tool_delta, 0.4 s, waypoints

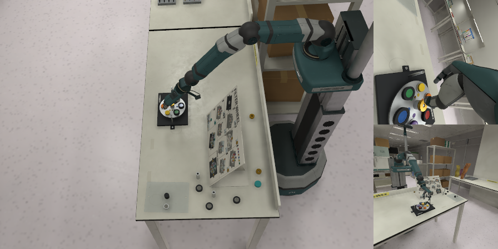R -173 1559 1073, -16 95 28, -85 1 -53, 26, tips 15 18 124, 15 75 125, 6 44 74. Base. Camera 2565, -5 85 52, 100 6 0

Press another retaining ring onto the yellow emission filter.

R575526433497500485502t500499500i500501501m500500500 B500500500
